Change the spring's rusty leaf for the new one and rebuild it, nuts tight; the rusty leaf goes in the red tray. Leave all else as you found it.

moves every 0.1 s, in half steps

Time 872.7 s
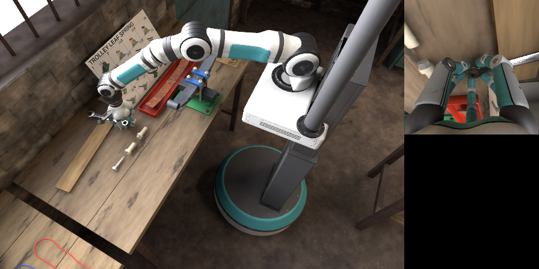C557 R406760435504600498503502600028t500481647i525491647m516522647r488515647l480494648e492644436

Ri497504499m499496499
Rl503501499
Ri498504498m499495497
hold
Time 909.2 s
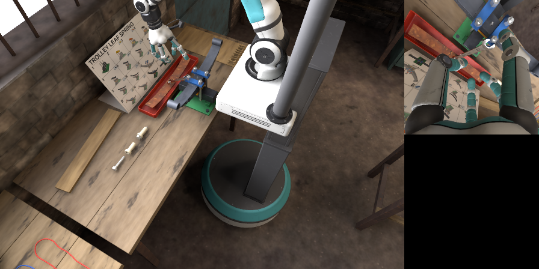C557 R459708489526596489437508423036t500473647i582473649m515521646r484521647l417473648e514582466

Ri507498497l493498497
Ri507498497l493498497
Ri506498497l494498497
Ri505498497l495498497
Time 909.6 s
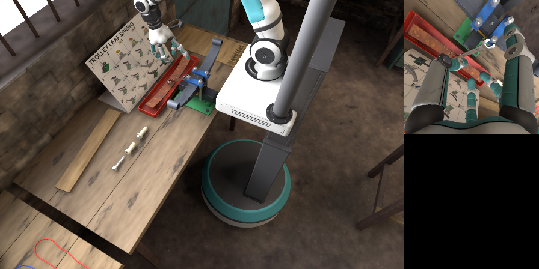C557 R459708489526596489437508423036t500473647i590471645m515521646r484521647l409471645e514582466

Ri504498497l496498497
Ri505498497l496498497
Ri506498497l495498497
Ri506498496l494498496
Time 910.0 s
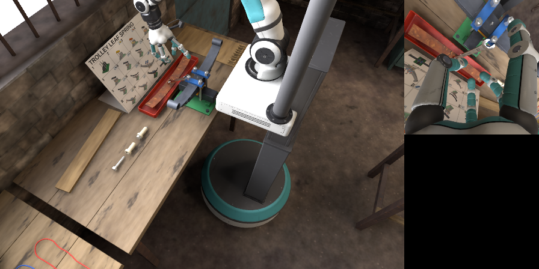C557 R459708489526596489437508423036t500473647i596469642m515521646r484521647l405469642e514582466

R503506501499500496500l494498496
R504518501496500489500i503499498l495499497
R502536499491500480500i505499497l495499496
R502554499487500468500i505499496l495499496
